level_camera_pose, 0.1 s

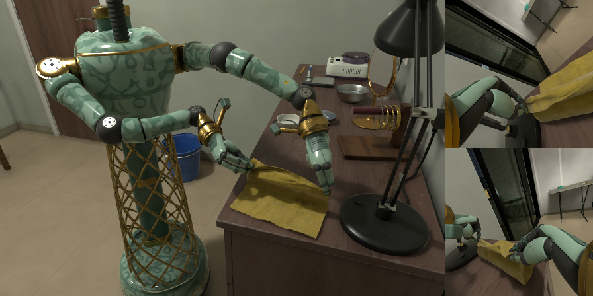R 47 402 594, 85 47 -25, -28 0 -96, 0, tips 13 33 105, 20 41 105, 4 39 106. L 198 405 505, 26 95 -18, 3 17 98, 0, tips 13 -34 104, 14 -46 105, 6 -37 54. Camera 1277, -2 51 86, 100 4 0
R512601398585547475472500404000t500500500i500500500m500500500 L550601376526595482503517598000t500500500i500500500m500500500

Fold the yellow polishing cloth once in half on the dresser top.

R512601399t501517493i496491495m500494497 L550601376527595482503517598000t501493498i501507498
